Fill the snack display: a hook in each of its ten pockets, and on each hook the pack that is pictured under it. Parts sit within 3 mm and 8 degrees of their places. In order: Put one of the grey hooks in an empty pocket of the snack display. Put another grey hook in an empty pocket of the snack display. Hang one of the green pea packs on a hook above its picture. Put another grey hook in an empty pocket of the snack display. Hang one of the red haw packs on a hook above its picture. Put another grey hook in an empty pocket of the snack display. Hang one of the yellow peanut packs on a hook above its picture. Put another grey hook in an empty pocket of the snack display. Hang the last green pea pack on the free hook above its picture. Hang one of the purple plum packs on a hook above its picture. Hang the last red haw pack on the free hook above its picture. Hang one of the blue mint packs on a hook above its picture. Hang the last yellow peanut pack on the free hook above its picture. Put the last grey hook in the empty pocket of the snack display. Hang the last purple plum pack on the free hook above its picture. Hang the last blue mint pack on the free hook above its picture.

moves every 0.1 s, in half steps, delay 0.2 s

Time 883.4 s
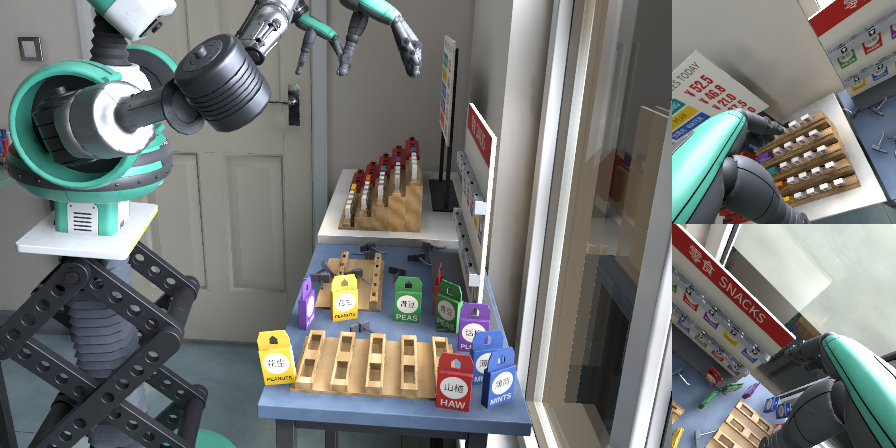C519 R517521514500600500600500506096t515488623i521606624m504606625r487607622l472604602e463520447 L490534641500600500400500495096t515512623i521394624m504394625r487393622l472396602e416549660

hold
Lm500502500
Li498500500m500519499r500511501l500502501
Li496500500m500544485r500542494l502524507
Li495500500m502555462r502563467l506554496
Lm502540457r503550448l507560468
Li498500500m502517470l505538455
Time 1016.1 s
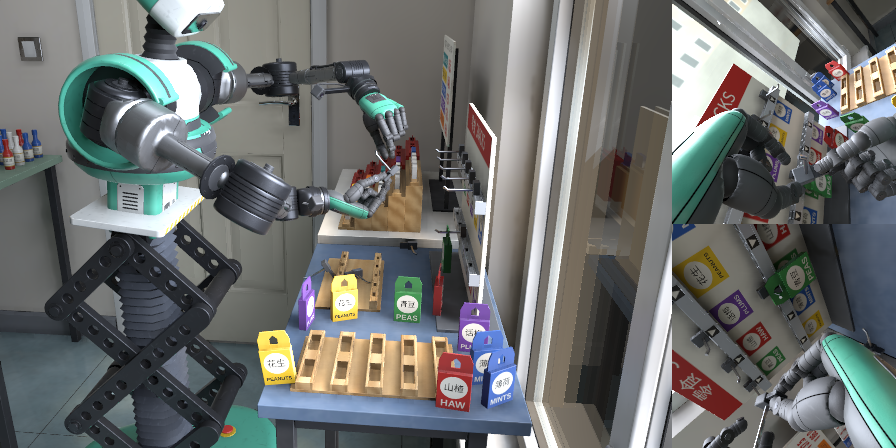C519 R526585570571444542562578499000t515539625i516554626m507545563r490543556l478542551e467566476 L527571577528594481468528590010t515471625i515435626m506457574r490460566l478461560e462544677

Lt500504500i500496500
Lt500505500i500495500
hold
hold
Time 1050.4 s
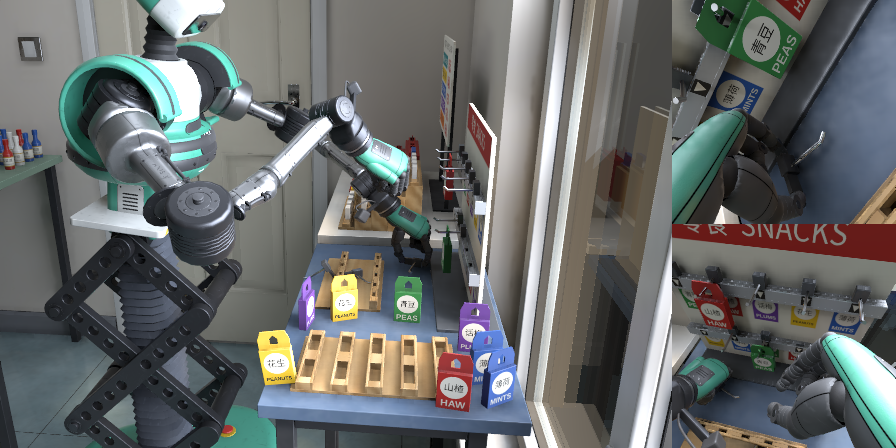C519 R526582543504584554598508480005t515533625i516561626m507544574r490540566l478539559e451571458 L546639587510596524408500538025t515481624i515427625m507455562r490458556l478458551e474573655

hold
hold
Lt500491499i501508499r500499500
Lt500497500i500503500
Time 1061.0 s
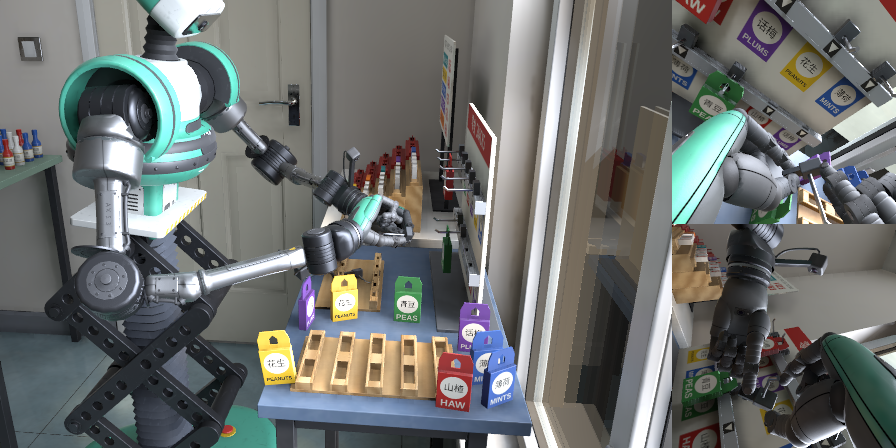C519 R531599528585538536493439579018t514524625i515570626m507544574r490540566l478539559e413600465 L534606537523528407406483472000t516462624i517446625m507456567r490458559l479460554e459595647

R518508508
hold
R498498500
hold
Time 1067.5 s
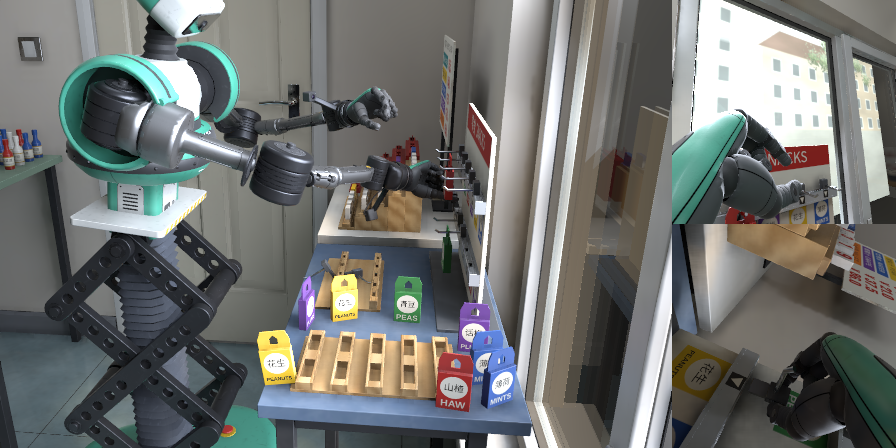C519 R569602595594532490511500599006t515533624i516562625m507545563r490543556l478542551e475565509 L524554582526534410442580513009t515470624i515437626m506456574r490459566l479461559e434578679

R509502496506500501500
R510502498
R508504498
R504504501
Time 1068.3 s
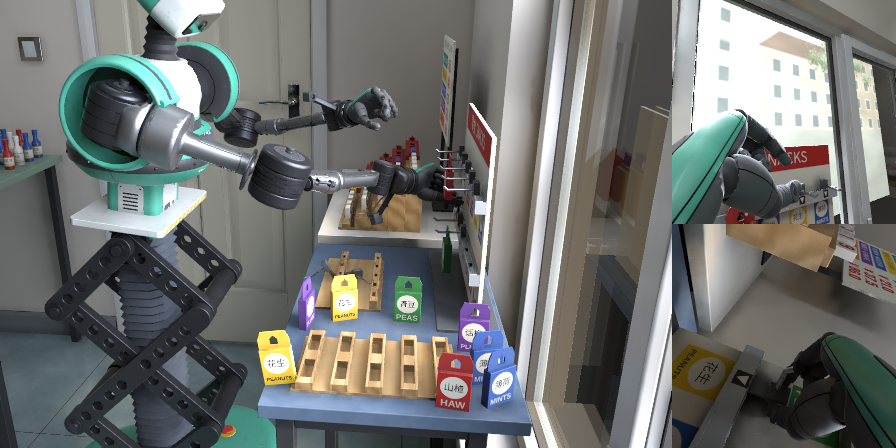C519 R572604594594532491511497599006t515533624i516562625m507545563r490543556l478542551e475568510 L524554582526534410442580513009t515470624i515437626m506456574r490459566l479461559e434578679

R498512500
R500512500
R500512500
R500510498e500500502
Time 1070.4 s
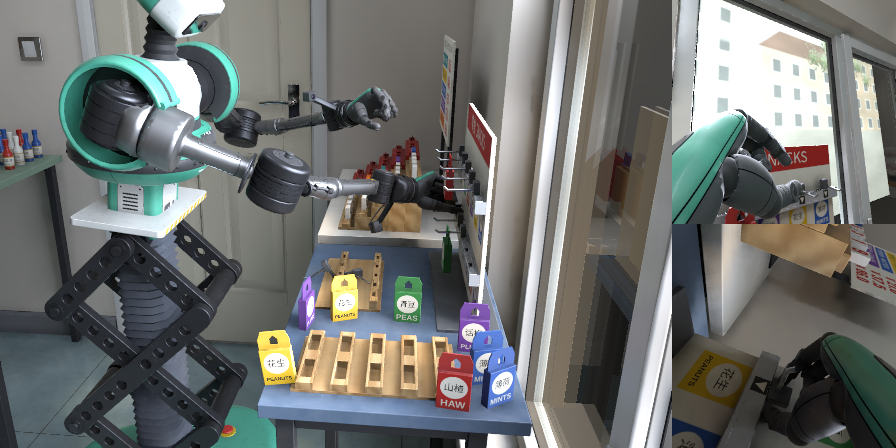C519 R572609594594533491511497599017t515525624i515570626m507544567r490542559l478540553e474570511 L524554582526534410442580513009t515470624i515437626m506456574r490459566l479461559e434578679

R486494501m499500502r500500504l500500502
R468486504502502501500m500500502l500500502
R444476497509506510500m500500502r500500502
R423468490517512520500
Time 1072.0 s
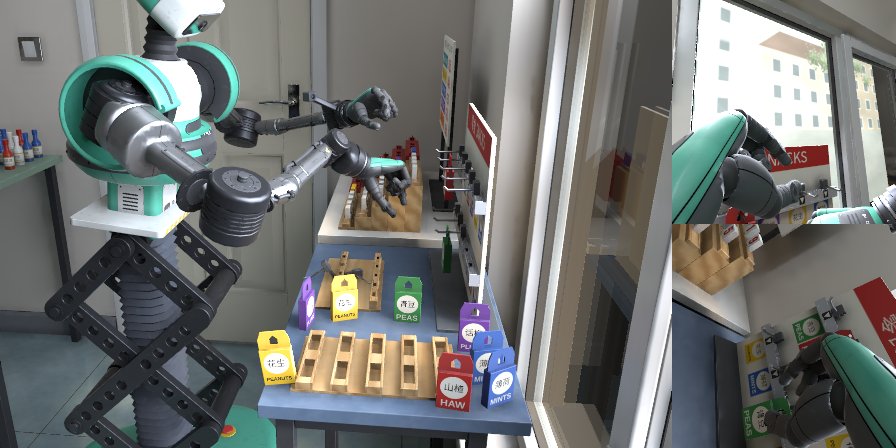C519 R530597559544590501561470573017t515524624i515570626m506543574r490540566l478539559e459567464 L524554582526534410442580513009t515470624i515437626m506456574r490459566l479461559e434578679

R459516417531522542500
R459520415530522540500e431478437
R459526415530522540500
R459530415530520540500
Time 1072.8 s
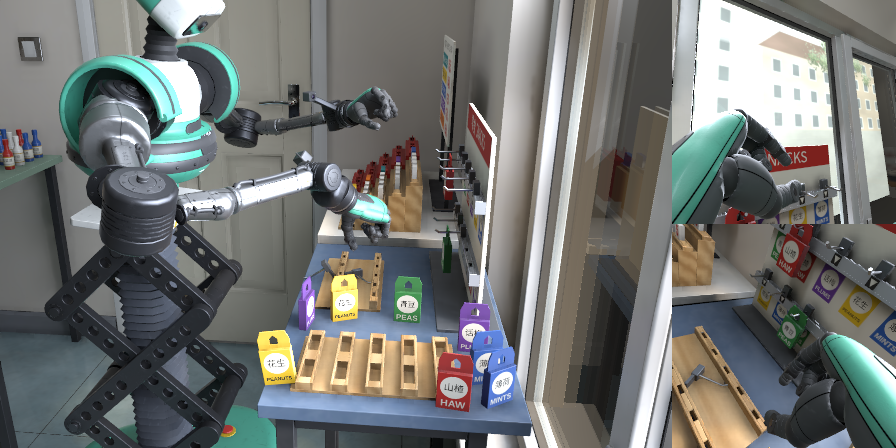C519 R511608526497593537591487540017t515524624i515570626m506543574r490540566l478539559e430560441 L524554582526534410442580513009t515470624i515437626m506456574r490459566l479461559e434578679

R475560450519512526500
R487554474512508516500
R496536493506504509500
hold
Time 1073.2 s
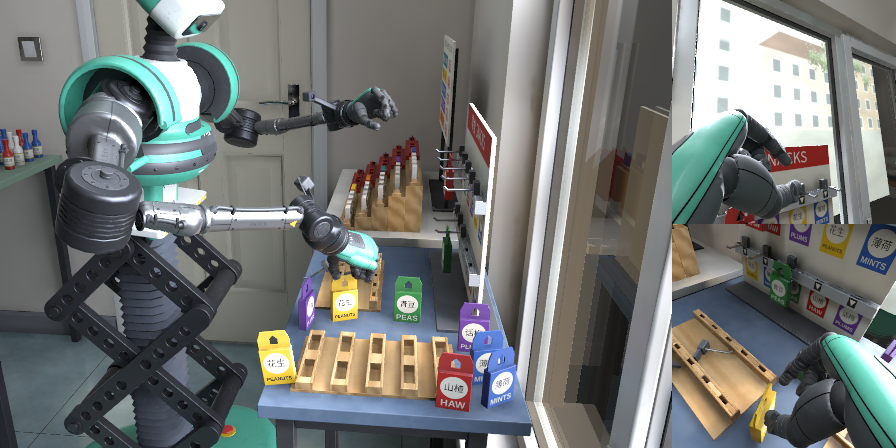C519 R505620516485585551595499530017t515524624i515570626m506543574r490540566l478539559e422559439 L524554582526534410442580513009t515470624i515437626m506456574r490459566l479461559e434578679

hold
hold
hold
Rt500499500i500501500
Rt500493500i500506500
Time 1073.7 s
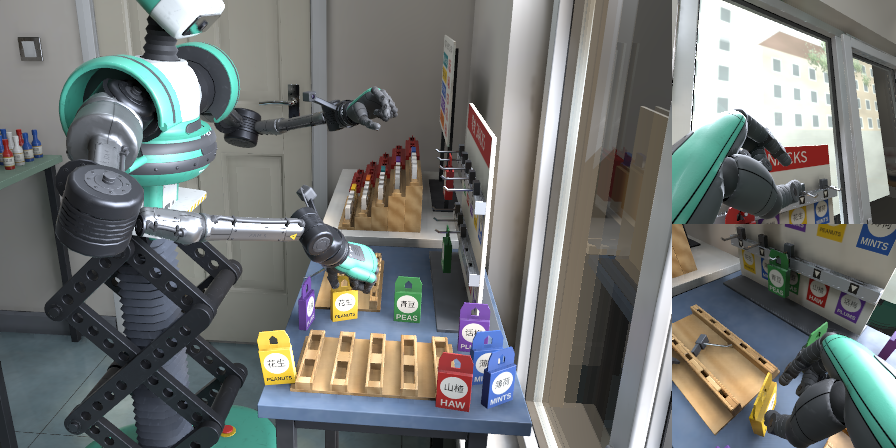C519 R505621516484584551595500530018t515524624i515570626m506543574r490540566l478539559e422560439 L524554582526534410442580513009t515470624i515437626m506456574r490459566l479461559e434578679

Rt500488500i500511500
Rt500484500i500515500
Rt500486500i500514500
hold
hold
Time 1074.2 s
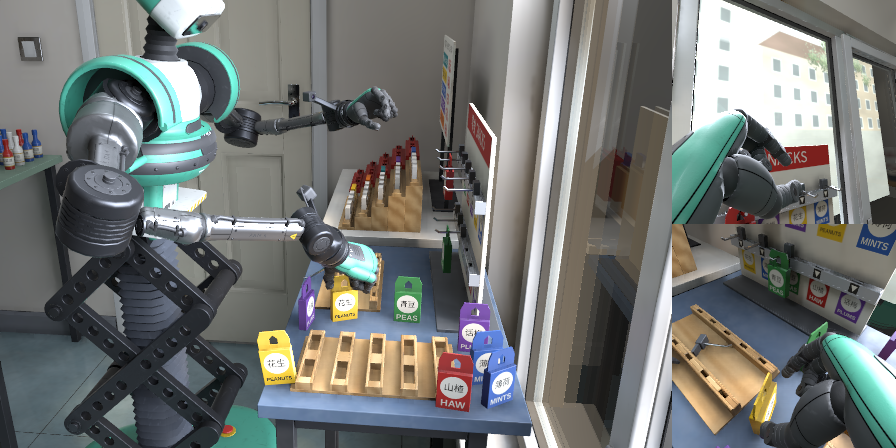C519 R505621516484585551595500530041t515508625i515586626m506543574r490540566l478539559e422560439 L524554582526534410442580513009t515470624i515437626m506456574r490459566l479461559e434578679

hold
hold
R499506504500500498500
R497514511
R495520514
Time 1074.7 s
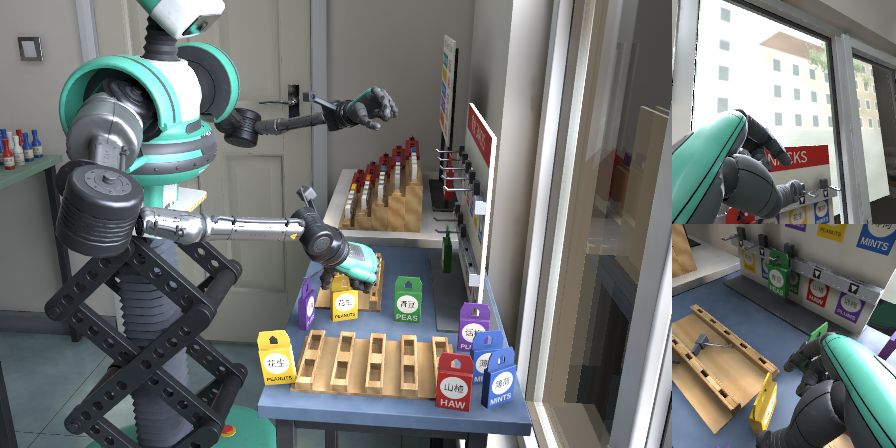C519 R505621516484585551595500530047t515504624i515589626m506543574r490540566l478539559e422560439 L524554582526534410442580513009t515470624i515437626m506456574r490459566l479461559e434578679

R495520514
R497520513
R495520514
R496514509
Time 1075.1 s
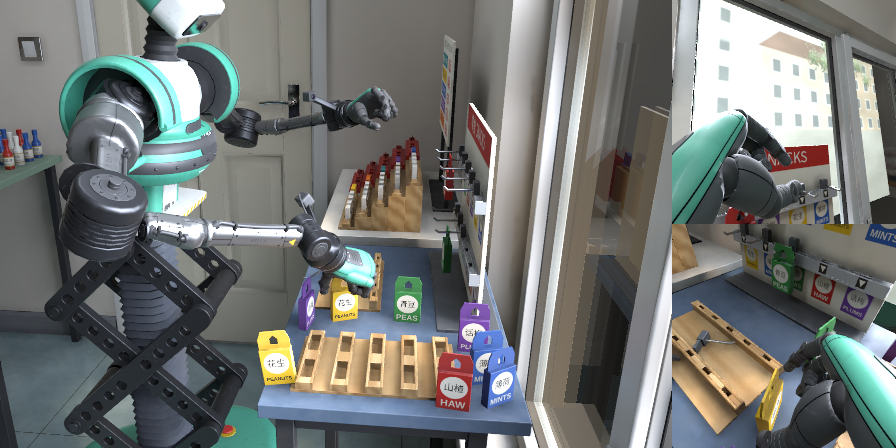C519 R505626520484585551595500530047t515504624i515589626m506543574r490540566l478539559e423562440 L524554582526534410442580513009t515470624i515437626m506456574r490459566l479461559e434578679

hold
R500502500
hold
R500500500
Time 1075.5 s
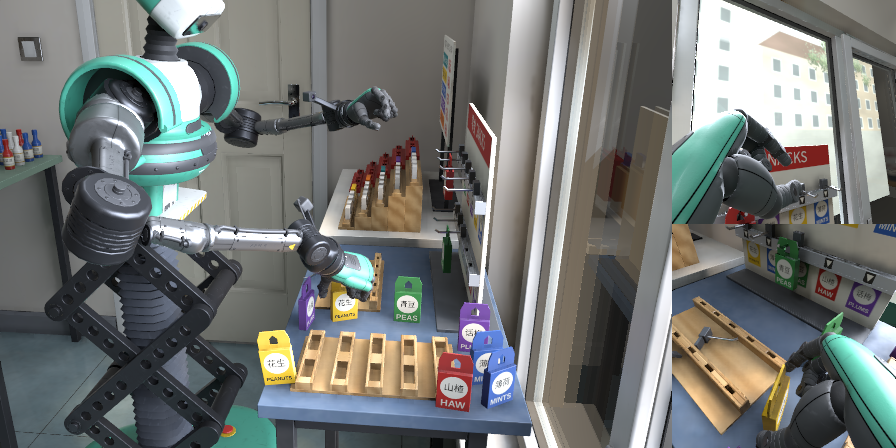C519 R504627520484585551595500530047t515504624i515589626m506543574r490540566l478539559e424563440 L524554582526534410442580513009t515470624i515437626m506456574r490459566l479461559e434578679

Rt500504500i500497500 L498504499499498502500t500504500i500496500
Rt500509500i500492500 L495520495499496504500t500509500i500491500
Rt500512500i500489500 L489540490498492507500t500514500i500486500
Rt500511500i500489500 L482564486495486512500t500517500i500483500
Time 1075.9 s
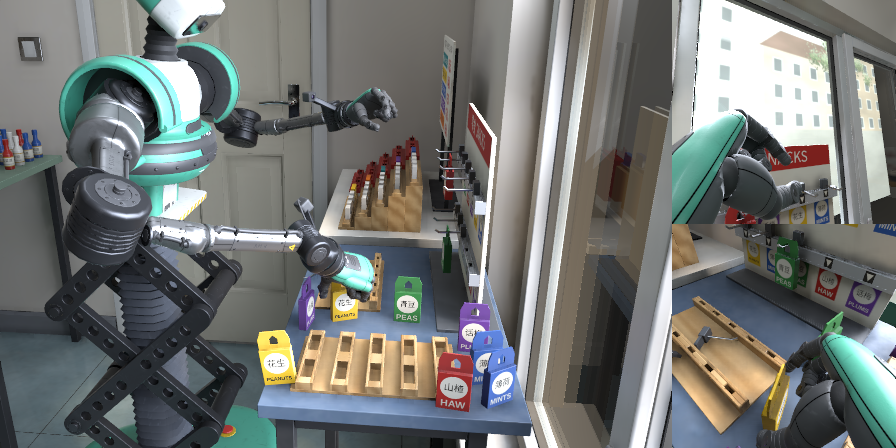C519 R504627520484585551595500530042t515508624i515586626m506543574r490540566l478539559e424563440 L523556582527534410440579512014t515474624i516433626m506456574r490459566l479461559e433578679

Rt501500500i500499500 L477584481494480516500t500515500i500486500
Rt501505499i501495499m500500498r500500499l501500499 L473598476493476520500
Rt500511498i501489498m500500497r500500497l501500497 L471602474491474523500t500504500
Rt500514498i501487498m500500497 L471604474492472525500i499499500e437552454
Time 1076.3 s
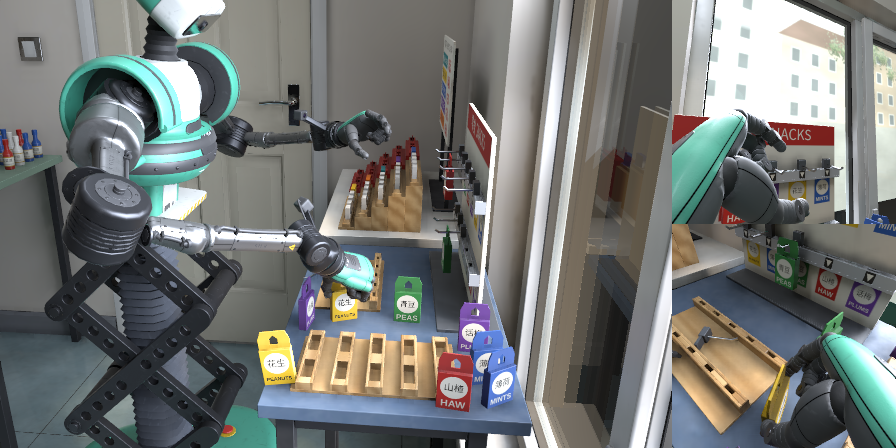C519 R504627520484585551595500530032t515514624i515579626m506543574r490540566l479539559e424563440 L520572578535534412431573501041t515492624i516415626m506456574r490459566l479461559e425586675

R500494500m500500497r500500497l501500497 L473606474492470527500e435552444
R500476500500498498500t501515498i501485498m500500497r500500497l500500498 L474604469492470525500e431554428
R503454505504498493500m500500497l500500498 L477604466492472525500e429554412
R512434522513494485500m500500497r500500497l500500498 L483596465493476522500e435548405
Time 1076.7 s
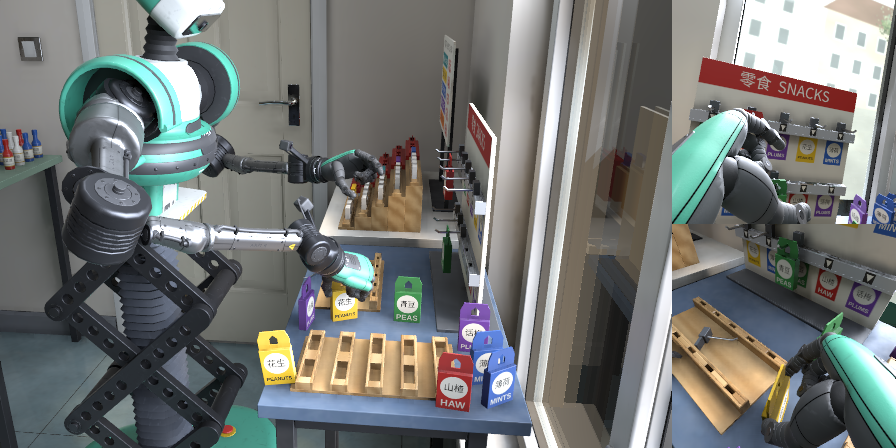C519 R504626520484585551595499530030t515516624i515578625m506544570r490540562l479539555e424562440 L515593573546535419422559481043t515493624i515414626m506456574r490459566l479461559e411598663

R519428545521492476500 L491582465494480518500e448538408
R530436571528490471500m500500497r500501497l500501498 L500558467497486511500
R538448586531488468500 L506536474498492509500
R538464589531488468500m500500497l500501498 L507518486
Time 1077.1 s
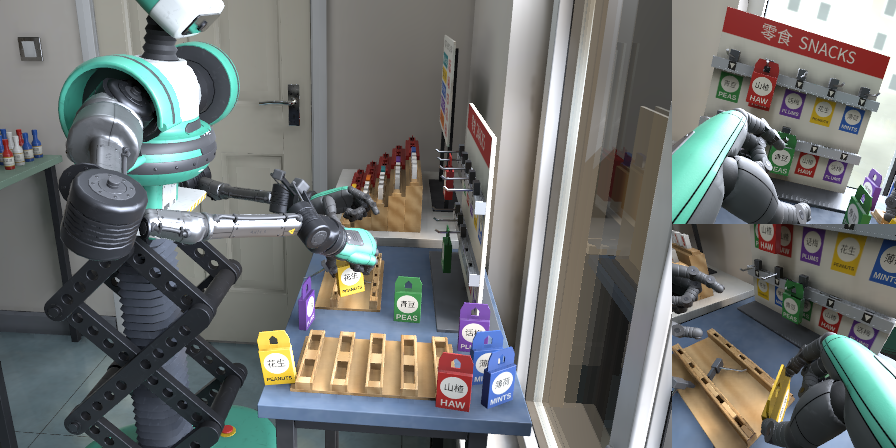C519 R508612529494580560592481534029t515516624i514577625m506544567r490540559l479540553e424562440 L513610567553538424419548467043t515493625i515414626m506456574r490459566l479461559e400606644

R537472584528490471500m500501498r499501499e535564541 L503506497
R529482567519494479500e528554538 L500500500500500500500
R520488547513496486500e520540530
R510494522m500501499r500501499l500501499e508522517
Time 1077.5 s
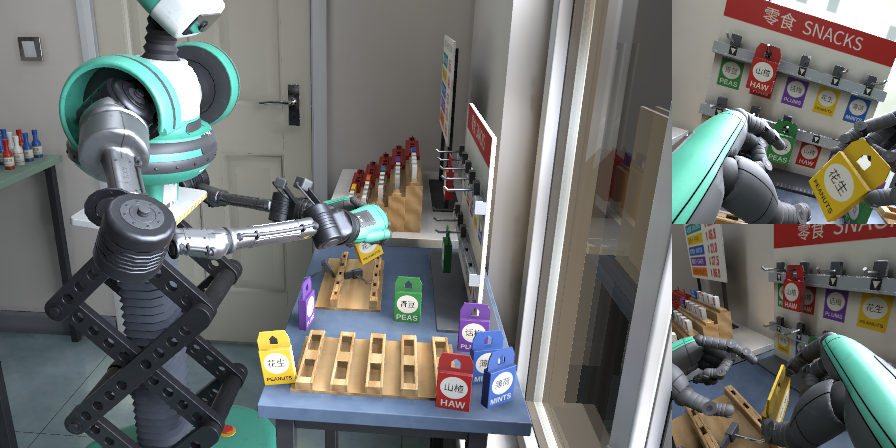C519 R516606546503568574583458535030t515516624i514577625m506544564r490541557l478541551e431574448 L514613565553539425418546466043t515493625i515414626m506456574r490459566l479461559e401607642

hold
hold
hold
L513506486
L528510471498502500500
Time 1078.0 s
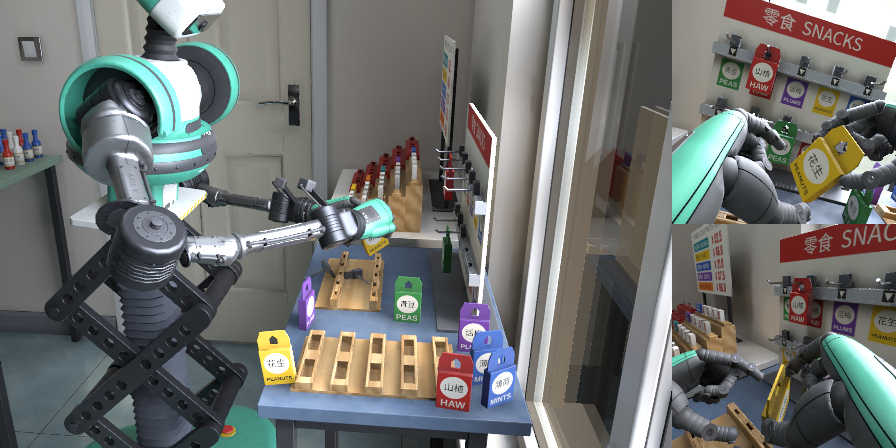C519 R517605549504565575582455535030t515516624i514577625m506545563r490542556l478542551e433577450 L514613565553539425418546466043t515493625i515414626m506456574r490459566l479461559e401607642

L534514461
L528514464
L515510478
hold
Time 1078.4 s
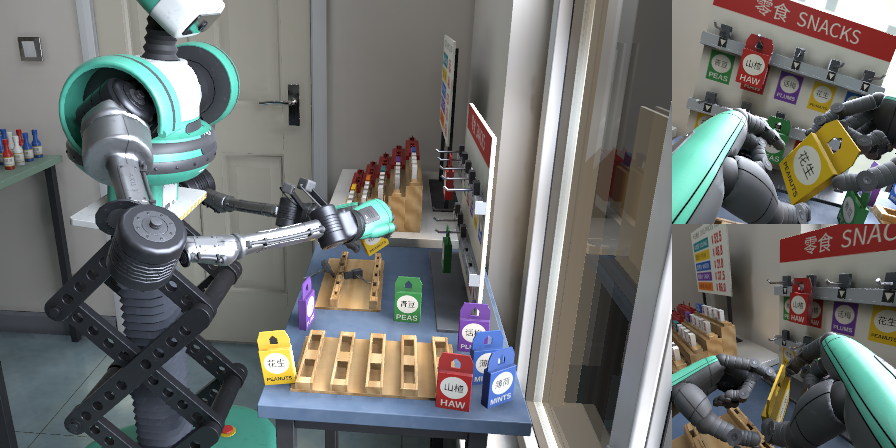C519 R517605549504565575582455535030t515516624i514577625m506545563r490542556l478542551e433577450 L520616559553538424418545466043t515493625i515414626m506456574r490459566l479461559e406610636

L498500500
hold
hold
L500500500t500495500i500504500
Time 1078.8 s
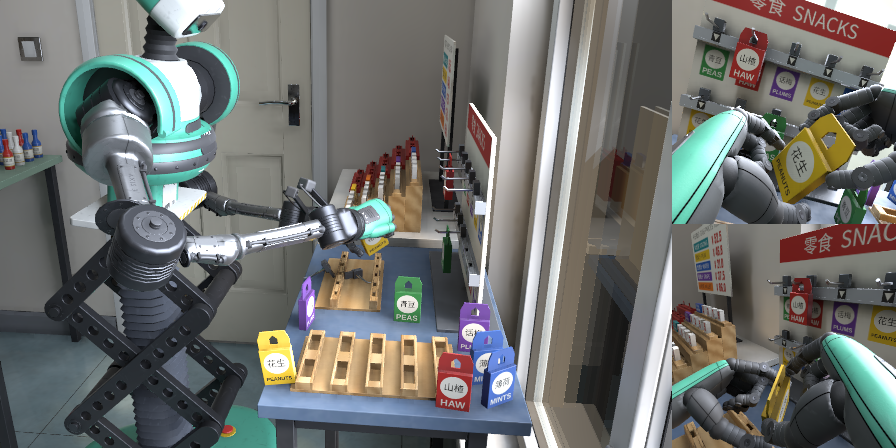C519 R517605549504565575582455535030t515516624i514577625m506545563r490542556l478542551e433577450 L520616558553538424418545466043t515493625i515414626m506456574r490459566l479461559e407611635

Lt500490500i500510500
Lt500489500i500510500
Lt500499500i501501500
Lt500495499i501504499m500500499r500500499l500499499
Lt500489498i501510498m500500497r500500497l501499498
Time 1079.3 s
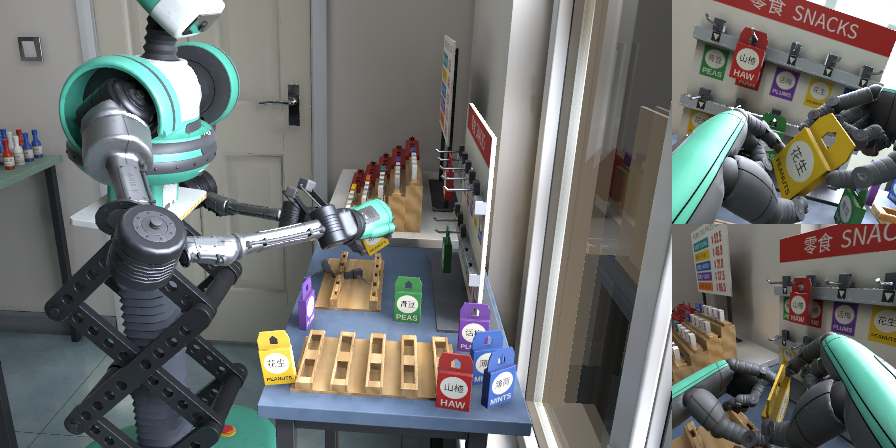C519 R517605549504565575582455535030t515516624i514577625m506545563r490542556l478542551e433577450 L520616558553538424418545466032t515485625i515421626m506456574r490459566l479461559e407611635

Lt501486498i501513498l501499497
Lm500500497r500500497
Lt501485498i501514498m500500497r500500497l500500498
Lm500500497l500500498
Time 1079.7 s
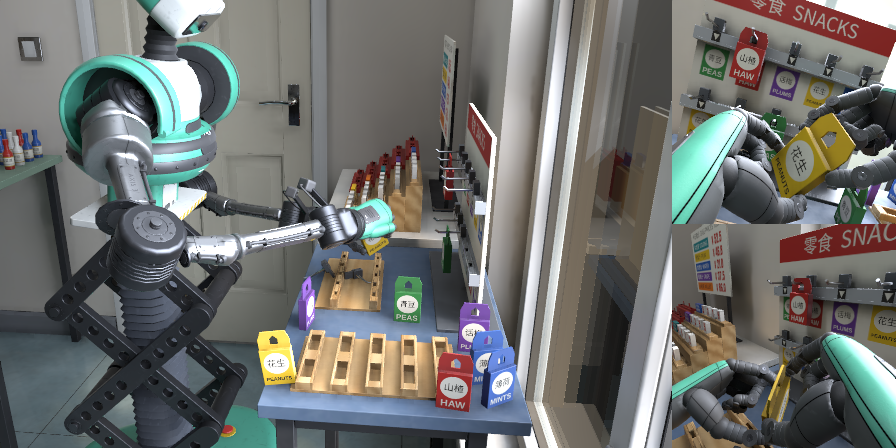C519 R517605549504565575582455535030t515516624i514577625m506545563r490542556l478542551e433577450 L520616558553538424418545466030t515484624i515423625m506456572r490459563l479460557e407611635

Lm500500497r500500497l500500498
hold
Lm500500497r500499497l500499498
Rt501511499i501489499r500501500
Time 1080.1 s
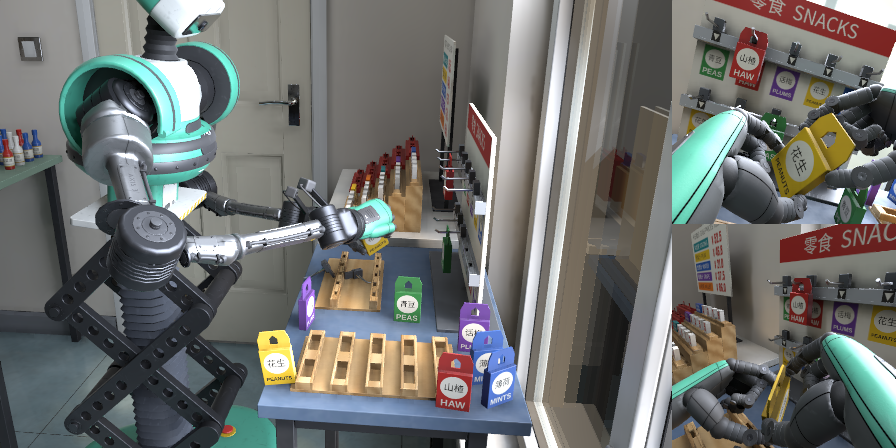C519 R517605549504565575582455535030t515516624i514577625m506545563r490542556l478542551e433577450 L520616558553538424418545466030t515484624i515423625m506456568r490460560l479460554e407611635

Rt500504500i500496500 Lm500500497r500499498l500499498
Rt500499500i500501500r500499500
Rt500499500i500501500r500499500 Lm500499498r500499499l500499499
Rt500498500i500502500
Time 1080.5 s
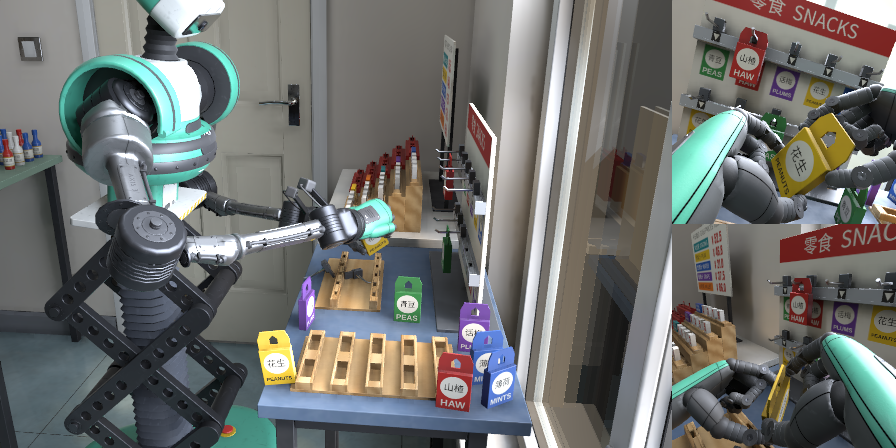C519 R517605549504565575582455535032t515515624i514579625m506545563r490542556l478542550e433577450 L520616558553538424418545466030t515484624i515423625m506456564r490458557l478459551e407611635

Rt500498500i500502500
Rt500495500i500505500m500499502r500500501l500499501
Rt500494500i500506500m500499505r500498503l500499503
Ri501505500m500500506r500499506l501498506
Ri501502500m500500506r500499504l500500504
R500496498m500500506r500500503l500500502
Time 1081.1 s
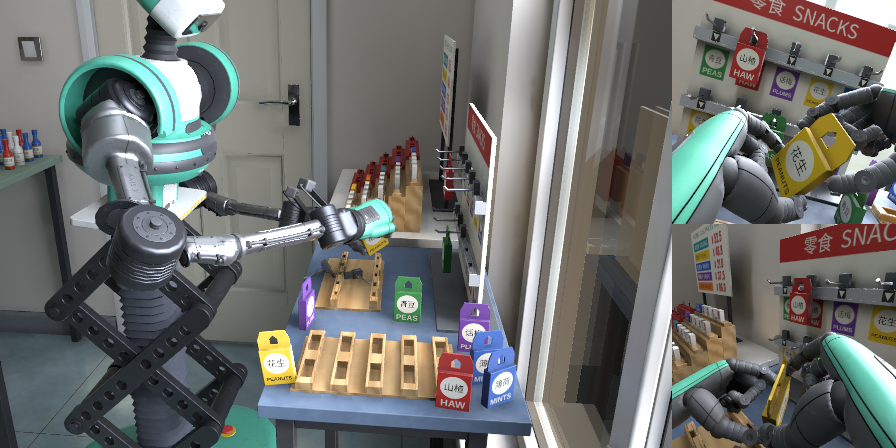C519 R517605549504565575582455535040t514509624i514585625m506544566r490541558l478541553e433577450 L520616558553538424418546466031t515484624i515423625m506455563r490458557l478458551e407611635

R498484482m500499505r500500502l500500502
R497468464r500500502 L502498501
R497460453r500500502 L515494511
R498462457r500500502l500500502 L533490525499498502500
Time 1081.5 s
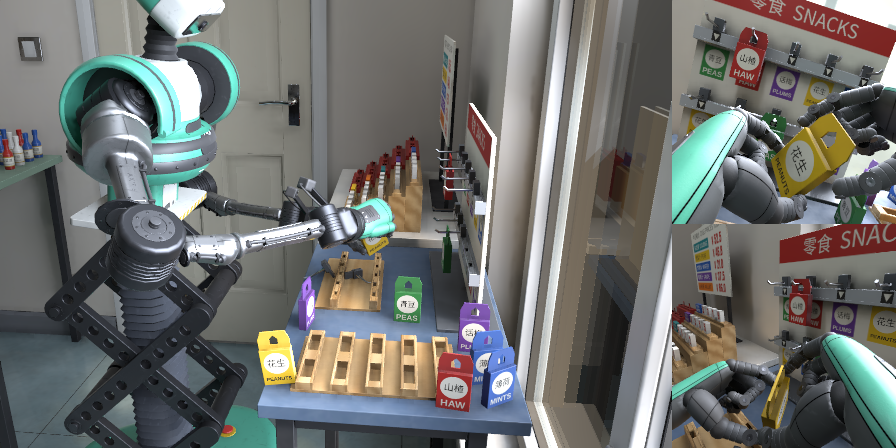C519 R517603547504565575582455535043t515507624i515586625m506544573r490540563l478540557e431575448 L520616558553538424418545466031t515484624i515423625m506455563r490458557l478458551e407611635

R498476474r500500502 L559486545495490505500e557494539
Rr500500502l501500501 L577484561490482511500e562494534
R500500500500500500500l501499501 L581488571485470516500
L573498573482462521500
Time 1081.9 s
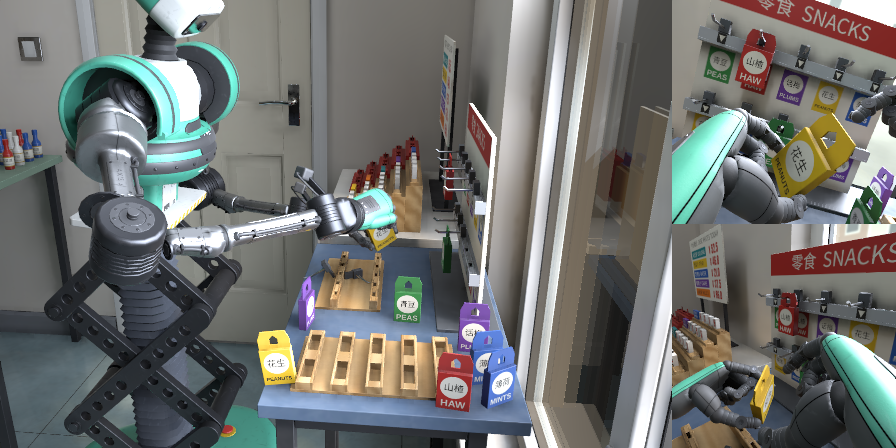C519 R516597539505566575582455535042t515507624i515586625m506544574r490540565l478540559e428572445 L529614564555538426418543461031t515484624i515423625m506455563r490458557l478458551e417610641

L554506569481454521500e508512459
L539514565480450519500e496516441
L525518560479448515500e493514440
L516522556478446512500e500510451
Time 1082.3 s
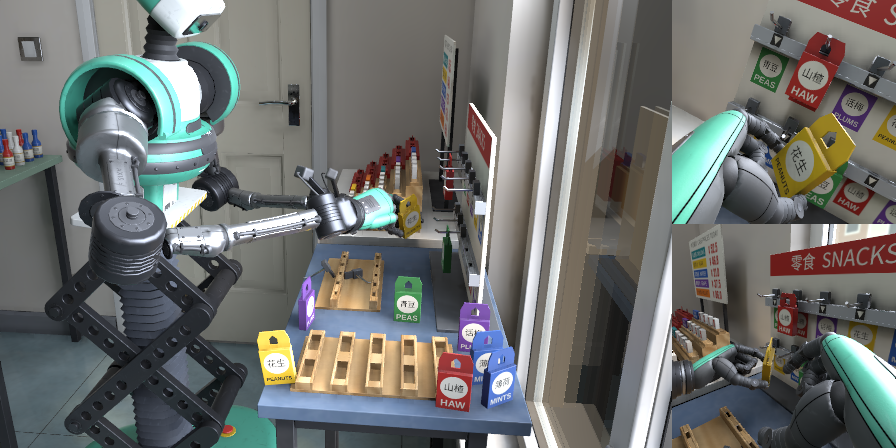C519 R517597539505566575582454535042t515507624i515586625m506544574r490540566l479539560e428572445 L543614581571537440430523432031t515484624i515423625m506455563r490458557l478458551e420612635

L507522554479442505500e509506461
L502522551479442499500e519504467
L505524546482442494500e532502471
L512526540484446492500e548500476
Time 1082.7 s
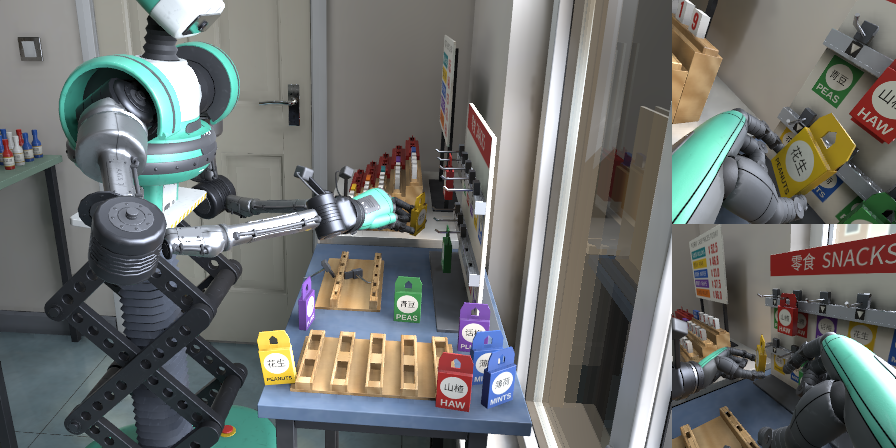C519 R517597539505566575582454535042t515507624i515586625m506544574r490540566l479539560e428573445 L546619593587534465460508409031t515484624i515423625m506455563r490458557l478458551e421613627

L520528522488460493500e554496478
L527526508495474495500e548496476
L520514499498488499500
L508506498
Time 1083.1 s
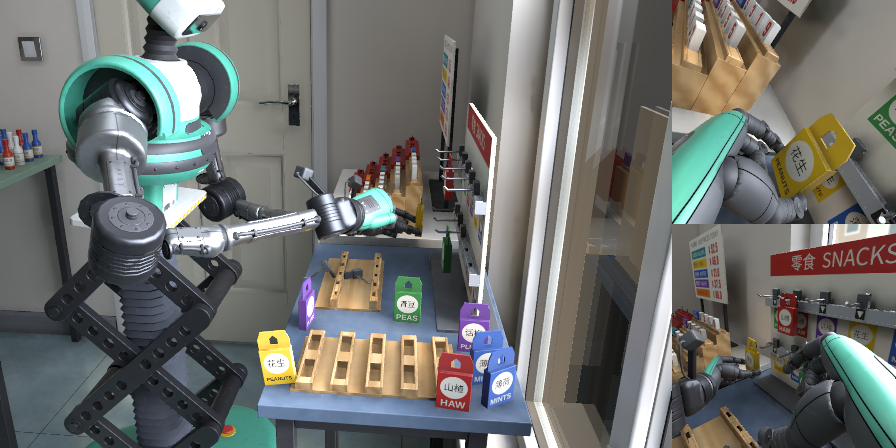C519 R517597539505566575582454535042t515507624i515586625m506544574r490540566l479539560e428572445 L550624599595528488487501401031t515484624i515423625m506455563r490458557l478458551e431613623

hold
hold
hold
L505502503500498500500
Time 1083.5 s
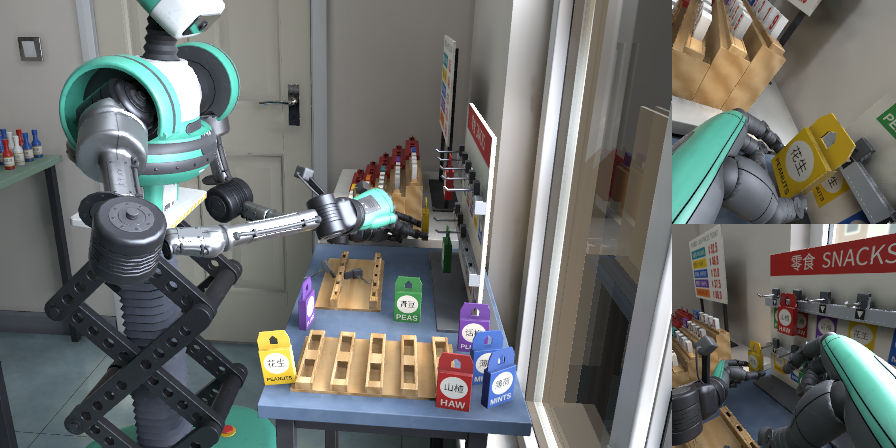C519 R517597539505566575582454535042t515507624i515586625m506544574r490540566l479539560e428573445 L551625599596527491490501400031t515484624i515423625m506455563r490458557l478458551e432613621

L511504503
L519502502
L522502499
L522504499
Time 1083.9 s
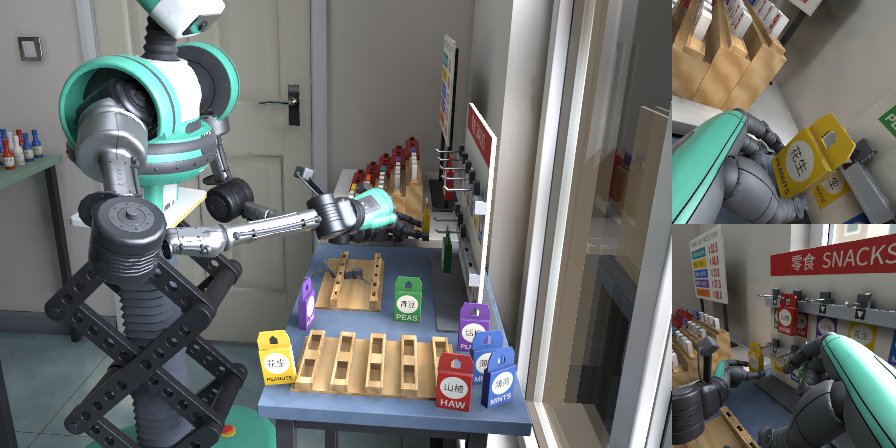C519 R517597539505566575582454535042t515507624i515586625m506544574r490540566l479539560e428573445 L553626600596527492491501400031t515484624i515423625m506455563r490458557l478458551e434612621

L522508499
L520506497
L518502498
L518502498
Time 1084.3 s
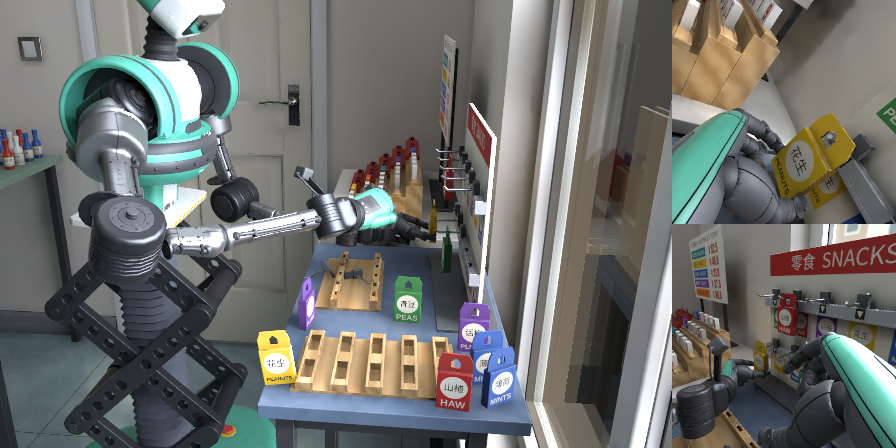C519 R517597539505566575582454535042t515507624i515586625m506544574r490540566l479539560e428573445 L558627600596527492491501400031t515484624i515423625m506455563r490458557l478458551e438612619

L518500500
L514504499
L510504500
L506506499
